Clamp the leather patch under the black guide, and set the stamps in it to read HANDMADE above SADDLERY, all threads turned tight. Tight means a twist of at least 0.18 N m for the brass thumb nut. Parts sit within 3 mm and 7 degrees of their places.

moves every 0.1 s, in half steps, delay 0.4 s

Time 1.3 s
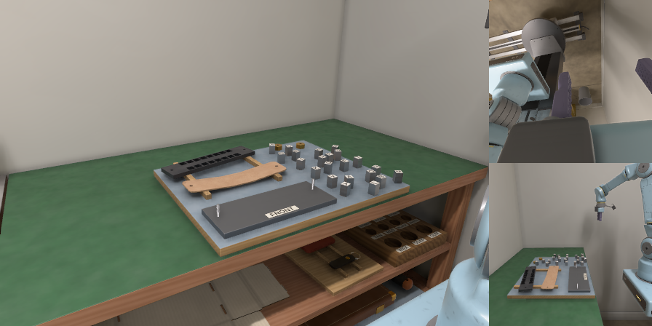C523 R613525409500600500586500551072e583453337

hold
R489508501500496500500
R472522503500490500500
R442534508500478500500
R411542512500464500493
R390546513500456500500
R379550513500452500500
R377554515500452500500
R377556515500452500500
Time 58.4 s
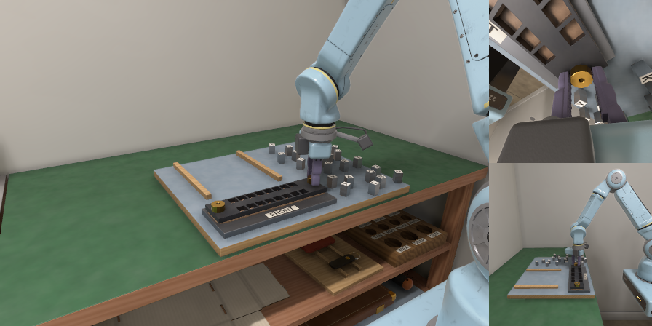C523 R531583412500600500513500599025e561467373

R494502511500618500500
R496502511500616500500
R500502513500614500500
R502502511500614500500
R504502512500616500500
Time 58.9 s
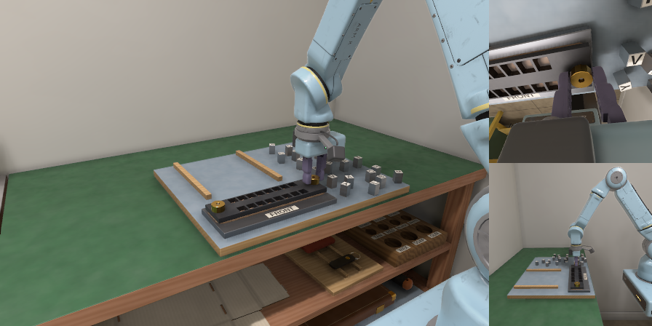C523 R529583414500600500590500543025e552467370

R507502511502616501500e472506495
R510502508502618501500
R511502506500616500500
R511502504500616500500
R512502502502616501500
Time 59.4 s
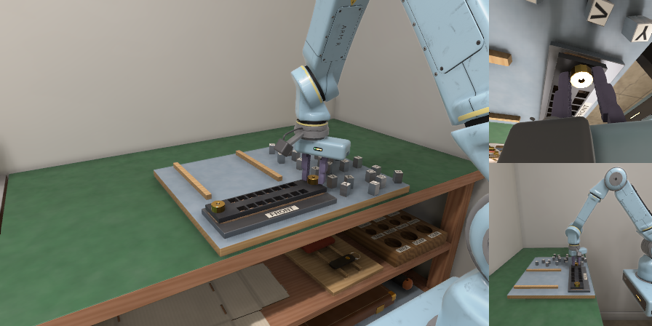C523 R530583417500600500579500439025e541468368

R511502499502604501500
R510502497502586501510
R505502498500558500508
R503502499500524500500
hold
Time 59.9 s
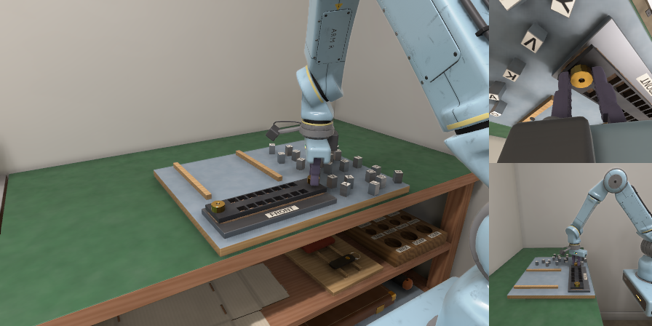C523 R533583418500600500474500404025e530471365

hold
hold
hold
hold
R499498504500484500500
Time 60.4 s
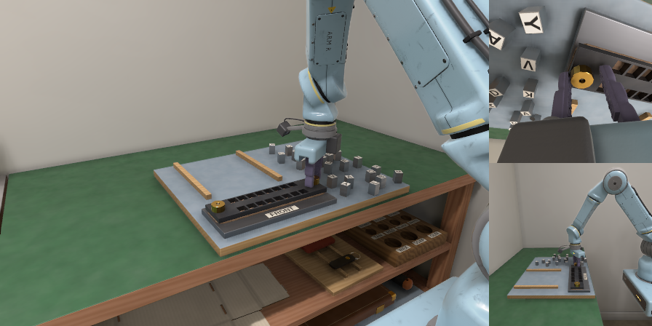C523 R534584418500600500449500414033e528472364

R497498508500462500500
R493500508500434500500
R488500504500408500500
R485500499500394500500
R484500497500388500500
R485500495500384500500
R488500492500384500500
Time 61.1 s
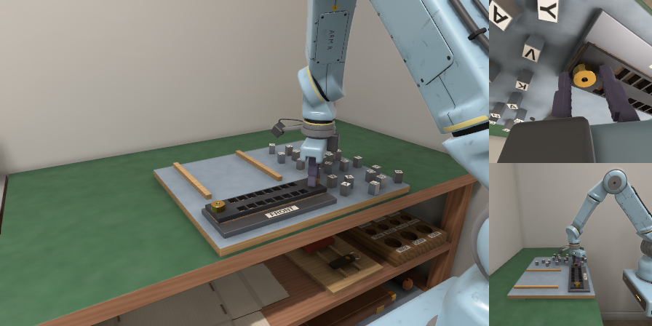C523 R532584419500600500485500401033e532471366

R489500488501384498500
R492500487501386498500
R495500484498386499500
R500500483498384499500
R503500484500384500500
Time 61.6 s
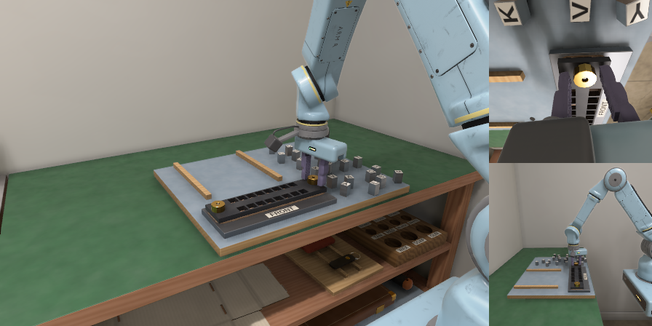C523 R529584418499600500580501440033e542468368

R505500485500384500500
R509500486500386500500
R512500489500386500500
R513500492500384500500
R515500494500384500500
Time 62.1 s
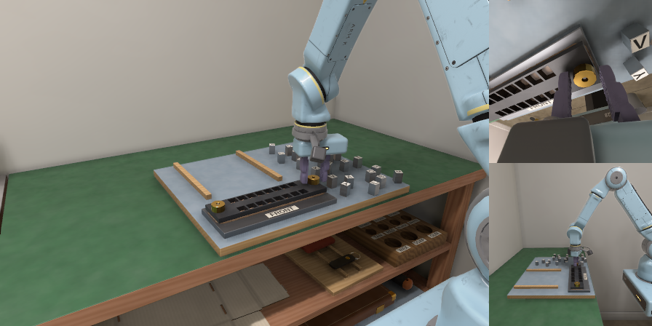C523 R528583414500600500590500544033e552467370

R515500499500384500500
R516500503500386500500
R515500505500386500500
R514500507500384500500
R511500510500386500500
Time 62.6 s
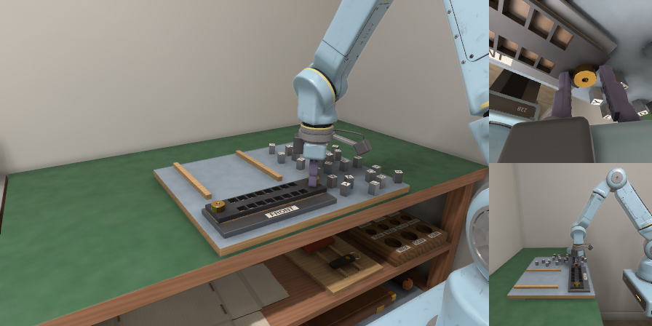C523 R532583411500600500502500600033e563467373

R508500513500390500500
R506502515500392500500
R504502514500398500500
R499500510498420499500
R496500507500450500487
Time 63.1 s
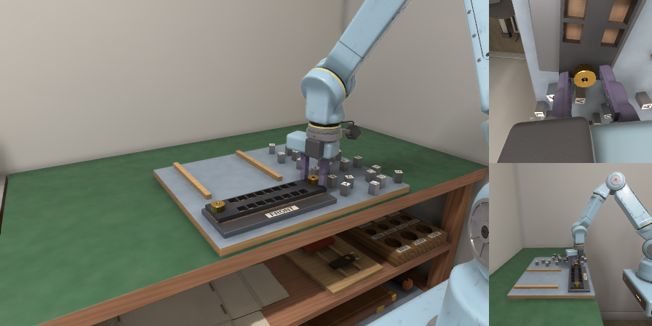C523 R535583413500600500412500548033e574470378

R495500502500472500500
R498500499500488500500
hold
R500500500
R500500500500500500493
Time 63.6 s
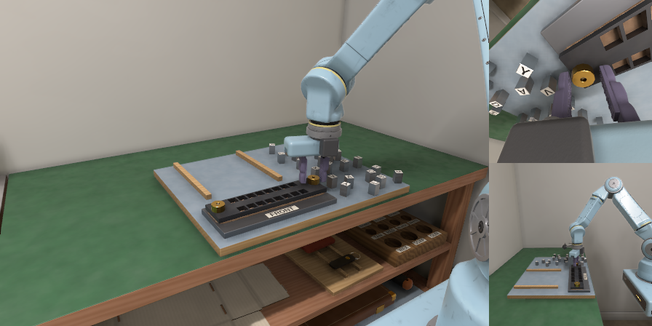C523 R535584416500600500403500477028e580474381

hold
R500500500500504500504
R501500496500530500500
R500500494500560500500
R499502491500586500500
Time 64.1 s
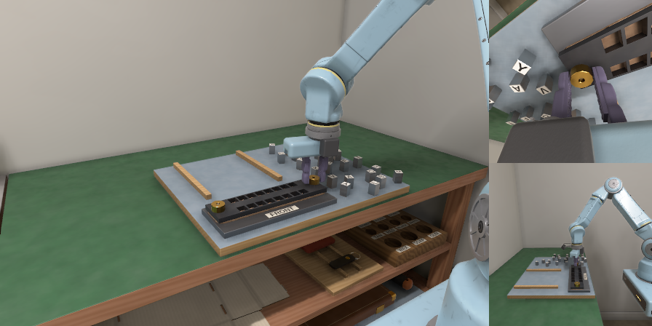C523 R535583416500600500403500474025e580474381

R498502489500600500500e473488486
R495500490500606500500
R493500489500608500500
R492500491500610500500
R489500494500608500500
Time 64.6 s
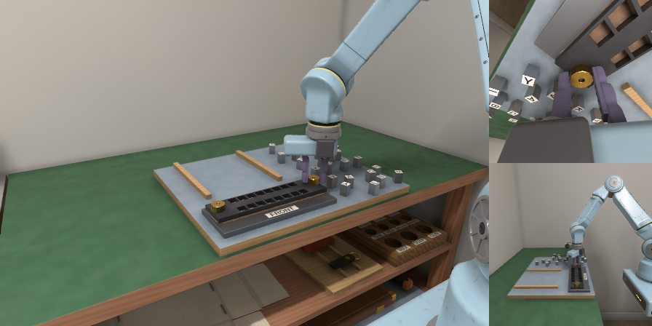C523 R535584415500600500403500525025e575471378

R489500496500608500500
R488500498500608500500
R487500500500606500500
R489500502500608500500
R490500505500608500500
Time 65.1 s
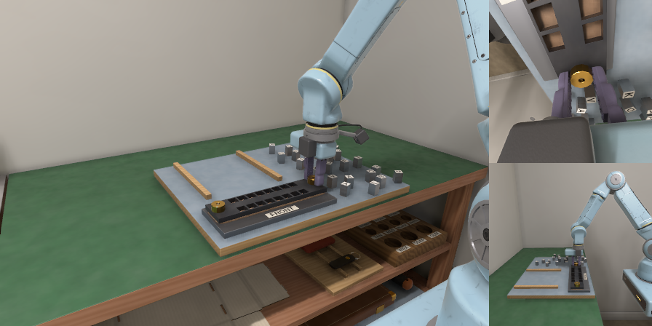C523 R533584412500600500471501596025e565468374

R491500508502606501500
R492502510502608501500
R494500511500608500500
R496500511500608500500
R498500512500608500500
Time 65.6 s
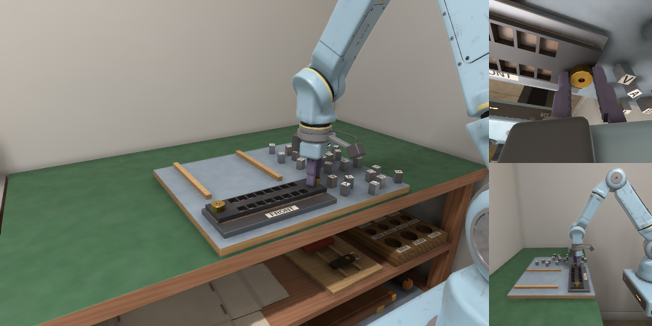C523 R530584413500600499567500575025e554467371

R501500511500608500500
R502500511500608500500
R505500510500608500500
R508500509500608500500
R508500507502606501500
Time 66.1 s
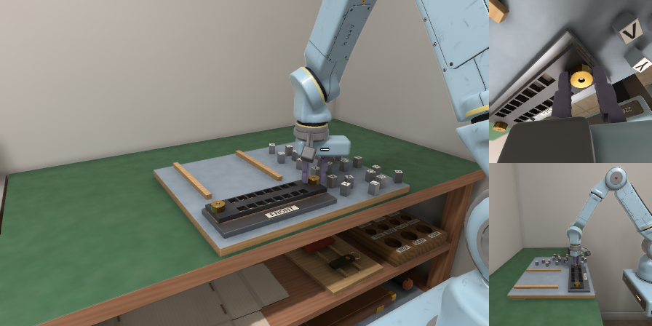C523 R529584416500600500600500491025e546468369

R511502506502608501500
R512502502500608500500
R511502499500606500500
R509502499500596500500
R507500498502578501510
